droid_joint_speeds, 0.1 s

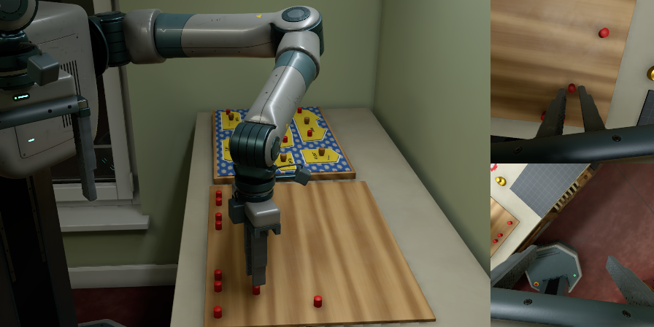R joints 110 60 -80 127 -65 105 -87, 433 -304 330, 0 0 -100, -38 -93 0, 128. L joints 95 19 -111 103 91 -70 132, 559 36 53, 0 0 -100, 75 -66 0, 24. Torso joints 646. Base. Camera 982 -707 677, -46 78 -42, 86 50 -2

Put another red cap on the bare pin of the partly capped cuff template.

[0.00, 0.00, 0.00, 0.00, 0.00, 0.00, 0.00, 0.00, -0.05, 0.01, -0.03, 0.00, -0.06, 0.04, 0.01, 0.81, 0.000, 0.000, 0.000, 0.00]
